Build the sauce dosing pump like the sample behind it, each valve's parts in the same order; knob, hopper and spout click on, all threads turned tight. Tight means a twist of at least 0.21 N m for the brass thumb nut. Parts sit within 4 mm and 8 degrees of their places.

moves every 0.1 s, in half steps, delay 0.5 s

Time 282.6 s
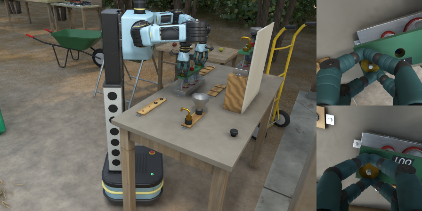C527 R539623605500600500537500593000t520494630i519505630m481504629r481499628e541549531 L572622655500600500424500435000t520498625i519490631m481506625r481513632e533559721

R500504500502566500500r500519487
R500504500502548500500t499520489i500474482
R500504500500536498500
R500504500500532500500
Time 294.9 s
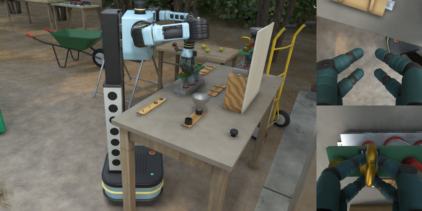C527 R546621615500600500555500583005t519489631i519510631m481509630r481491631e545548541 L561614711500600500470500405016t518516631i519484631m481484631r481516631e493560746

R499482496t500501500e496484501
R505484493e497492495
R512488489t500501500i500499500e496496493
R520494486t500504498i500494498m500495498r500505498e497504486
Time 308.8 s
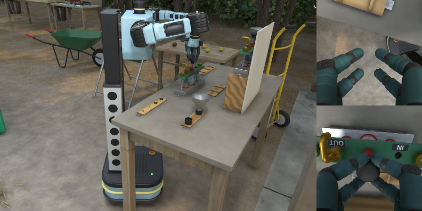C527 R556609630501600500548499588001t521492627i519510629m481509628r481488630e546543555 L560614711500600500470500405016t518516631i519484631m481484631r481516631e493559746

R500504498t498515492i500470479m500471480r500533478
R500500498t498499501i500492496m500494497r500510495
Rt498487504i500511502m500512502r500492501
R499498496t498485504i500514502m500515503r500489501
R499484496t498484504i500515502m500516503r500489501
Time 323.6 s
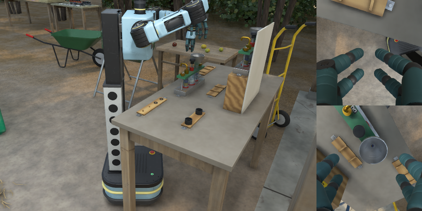C527 R562573640500600500464500593088t519448631i519552631m481552631r481448631e543533567 L561614711500600500470500405016t518516631i519484631m481484631r481516631e493559746

done
